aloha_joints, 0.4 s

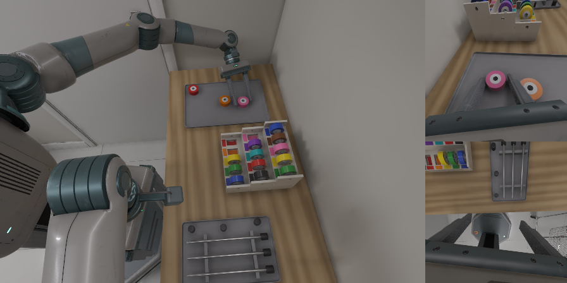R joints 98 18 -79 119 -77 98 -77, 442 -5 1061, 0 0 -100, 0 -100 0, 128. L joints 61 64 -79 48 144 -71 -101, 643 559 821, 33 -69 -64, -90 -43 0, 61. Torso joints 689. Base. Camera 600 -58 1556, -8 47 -88, 99 11 -3
[1.059, 1.119, -1.376, 0.845, 2.517, -1.239, -1.755, 0.47, 1.710, 0.306, -1.381, 2.080, -1.342, 1.707, -1.338, 1.00, 0.689, 0.000, 0.000, 0.000]

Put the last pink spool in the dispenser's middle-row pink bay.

[1.058, 1.116, -1.377, 0.837, 2.520, -1.242, -1.759, 0.36, 1.710, 0.305, -1.380, 2.078, -1.341, 1.707, -1.340, 1.00, 0.689, 0.000, 0.000, 0.000]
